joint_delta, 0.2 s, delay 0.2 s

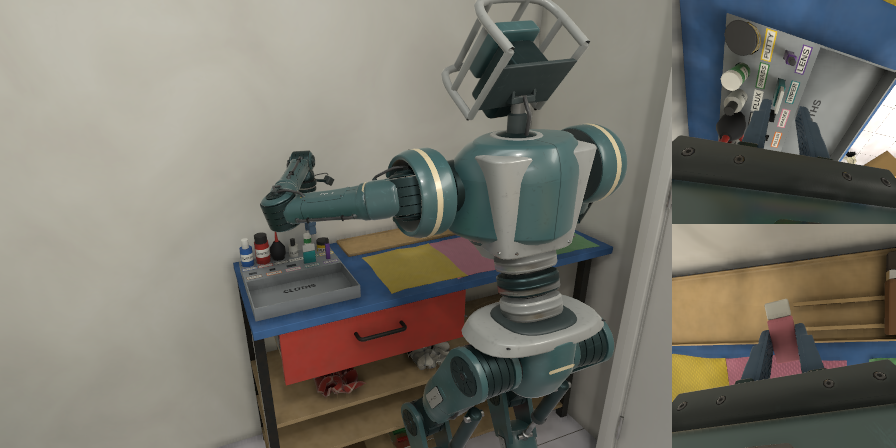R joints 40 33 -34 92 41 -82 23, 579 -223 86, 44 13 -89, 15 -99 -7, 27. L joints 72 51 -66 83 79 -99 -59, 516 328 153, -3 -2 -100, -100 -4 3, 30. Torso joints 386. Base. Camera -745 644 685, 88 -28 -37, -33 -94 -6

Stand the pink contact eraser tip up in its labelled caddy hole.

R444525526581554591424497 L499464521488549463651500 B500500500
